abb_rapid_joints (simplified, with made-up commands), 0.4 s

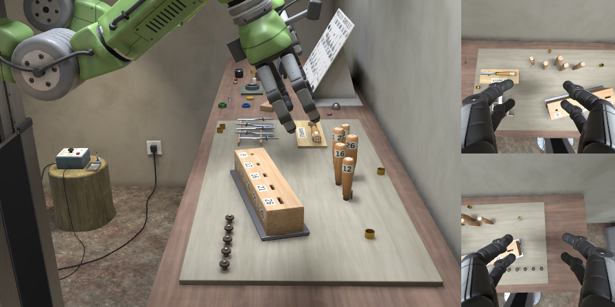R joints 3 -36 96 67 136 128 -138, 518 -217 292, 43 0 -90, -1 -100 0, 80, tips 18 -48 147, 18 47 147, -18 47 147, -18 -48 147. L joints 4 -28 86 74 130 137 -146, 520 224 294, 42 0 -91, -1 -100 0, 80, tips 18 48 147, 18 -48 147, -18 -48 147, -18 48 147. Torso joints 805. Base. Camera 472 -993 535, -7 92 -38, 100 6 -3
T_ROB_R: MoveAbsJ [3.4,-35.9,96.1,67.4,135.7,128.0,-138.0], v10, fine, tool0;
T_ROB_R: g_MoveTo 79.6;
T_ROB_R: Set_thumb [18.4,-48.1,146.5];
T_ROB_R: Set_index [18.4,47.4,146.7];
T_ROB_R: Set_middle [-18.4,47.4,146.7];
T_ROB_R: Set_ring [-18.4,-47.9,146.6];
T_ROB_L: MoveAbsJ [4.4,-27.8,85.8,74.4,130.0,137.2,-145.8], v10, fine, tool0;
T_ROB_L: g_MoveTo 79.8;
T_ROB_L: Set_thumb [18.4,47.8,146.7];
T_ROB_L: Set_index [18.4,-48.0,146.8];
T_ROB_L: Set_middle [-18.4,-48.0,146.8];
T_ROB_L: Set_ring [-18.4,48.0,146.8];
Set_torso [805.0];
Set_base [0.0,0.0,0.0];

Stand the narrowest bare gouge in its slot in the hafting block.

T_ROB_R: MoveAbsJ [2.7,-40.7,90.7,74.2,136.4,123.4,-131.0], v100, fine, tool0;
T_ROB_R: g_MoveTo 50.4;
T_ROB_R: Set_thumb [18.4,-31.8,132.3];
T_ROB_R: Set_index [18.4,31.1,132.0];
T_ROB_R: Set_middle [-18.4,31.1,132.0];
T_ROB_R: Set_ring [-18.4,-31.6,131.8];
T_ROB_L: MoveAbsJ [9.2,-29.0,82.7,75.2,133.5,134.6,-147.9], v100, fine, tool0;
T_ROB_L: g_MoveTo 52.2;
T_ROB_L: Set_thumb [18.4,32.0,132.6];
T_ROB_L: Set_index [18.4,-32.3,132.0];
T_ROB_L: Set_middle [-18.4,-32.3,132.0];
T_ROB_L: Set_ring [-18.4,32.3,132.0];
Set_base [-0.1,-0.1,0.0];
